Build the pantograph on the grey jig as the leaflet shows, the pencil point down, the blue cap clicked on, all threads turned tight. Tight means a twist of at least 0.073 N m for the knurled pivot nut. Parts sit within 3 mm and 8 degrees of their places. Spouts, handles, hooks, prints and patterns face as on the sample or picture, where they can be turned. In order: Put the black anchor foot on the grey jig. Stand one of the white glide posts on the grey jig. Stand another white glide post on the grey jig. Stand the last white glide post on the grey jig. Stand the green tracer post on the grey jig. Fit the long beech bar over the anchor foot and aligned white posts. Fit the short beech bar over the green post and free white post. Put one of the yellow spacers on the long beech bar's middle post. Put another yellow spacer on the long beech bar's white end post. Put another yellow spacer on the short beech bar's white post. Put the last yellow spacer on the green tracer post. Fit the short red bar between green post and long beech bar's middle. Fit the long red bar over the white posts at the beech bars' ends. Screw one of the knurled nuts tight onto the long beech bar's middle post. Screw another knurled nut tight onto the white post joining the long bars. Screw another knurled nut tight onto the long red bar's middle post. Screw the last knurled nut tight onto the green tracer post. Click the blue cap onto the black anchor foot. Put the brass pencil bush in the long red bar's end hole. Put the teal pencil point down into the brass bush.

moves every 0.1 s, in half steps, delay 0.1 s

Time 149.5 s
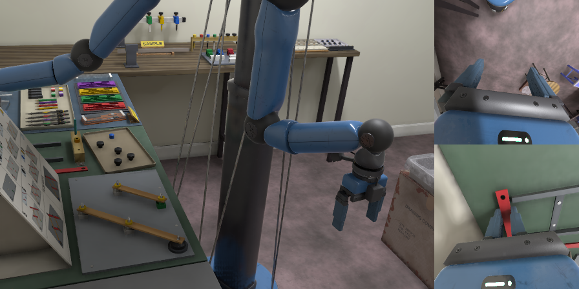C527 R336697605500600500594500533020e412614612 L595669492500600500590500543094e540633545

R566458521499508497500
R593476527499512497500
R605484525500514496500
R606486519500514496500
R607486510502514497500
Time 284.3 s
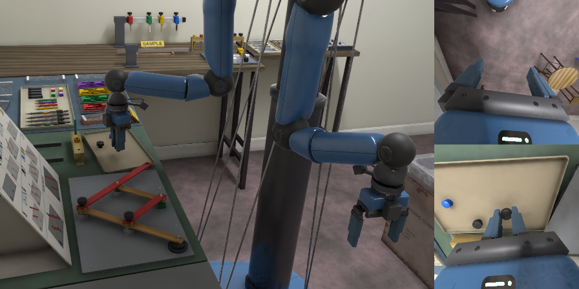C527 R433692613500600500560500420024e512633625 L601669475500600500597500524094e558633539

R509490459500464500500
R509492459498464499500
R508494461498464499500
R508494461500464500500
R508492461500464500500
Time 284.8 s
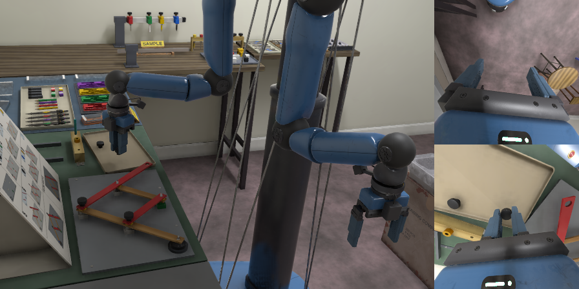C527 R436689602500600500584500446024e512633626 L601669475500600500597500524094e558633539

R508492463498464499500
R508494463498466499500
R508494461500466500500
R508494461500464500500
R508492463500464500500
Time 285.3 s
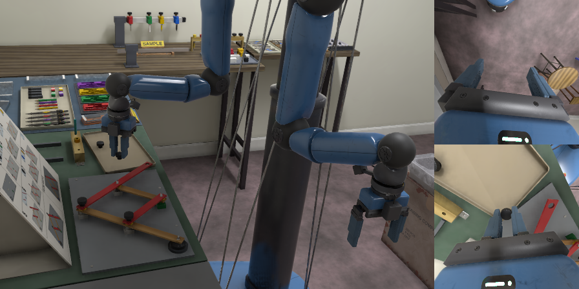C527 R438688591500600500598500478024e509633627 L601669475500600500597500524094e558633539

R508492463500464500500
R508494463498464499500
R508494463498464499500
R508492461500464500500
R508492461500464500500
